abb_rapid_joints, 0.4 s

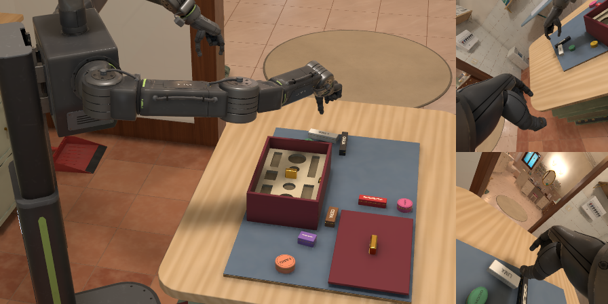R joints 85 22 -98 53 112 -34 -26, 711 -69 122, 14 15 -98, 69 70 20, 21, tips 12 16 104, 13 63 105, 5 36 63, -8 34 56, -18 33 50. L joints 99 67 -93 131 66 -69 57, 464 199 212, 0 0 -100, -98 22 0, 32, tips 13 -8 104, 12 -70 106, 5 -37 62, -9 -34 55, -18 -33 50. Torso joints 745. Base. Camera -162 -1744 1180, 28 79 -54, 94 -34 -2
T_ROB_R: MoveAbsJ [85.3,21.6,-97.7,52.6,112.4,-33.7,-26.5], vmax, fine, tool0;
T_ROB_R: g_MoveTo 21.1;
T_ROB_R: Set_thumb [12.4,15.9,104.2];
T_ROB_R: Set_index [12.6,62.7,105.3];
T_ROB_R: Set_middle [5.5,36.4,62.6];
T_ROB_R: Set_ring [-8.4,33.7,55.6];
T_ROB_R: Set_little [-17.9,32.8,50.1];
T_ROB_L: MoveAbsJ [99.2,67.0,-93.0,131.2,65.8,-69.5,56.8], vmax, fine, tool0;
T_ROB_L: g_MoveTo 32.4;
T_ROB_L: Set_thumb [12.7,-8.5,104.5];
T_ROB_L: Set_index [12.1,-70.2,105.8];
T_ROB_L: Set_middle [5.3,-36.7,62.0];
T_ROB_L: Set_ring [-8.7,-34.2,55.4];
T_ROB_L: Set_little [-17.6,-33.2,49.7];
Set_torso [745.4];
Set_base [0.0,0.0,0.0];

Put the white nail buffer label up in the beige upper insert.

T_ROB_R: MoveAbsJ [76.8,17.9,-92.7,44.5,113.2,-31.7,-36.0], vmax, fine, tool0;
T_ROB_R: Set_thumb [12.5,16.6,104.2];
T_ROB_R: Set_middle [5.5,36.5,61.9];
T_ROB_R: Set_ring [-8.0,33.3,55.1];
T_ROB_R: Set_little [-17.5,32.9,49.6];
T_ROB_L: g_MoveTo 32.3;
T_ROB_L: Set_thumb [12.5,-7.9,104.5];
T_ROB_L: Set_index [12.0,-70.1,105.8];
T_ROB_L: Set_middle [5.3,-36.8,61.8];
T_ROB_L: Set_ring [-8.8,-34.0,54.5];
T_ROB_L: Set_little [-17.3,-33.2,49.9];
Set_base [-0.1,-0.1,0.0];
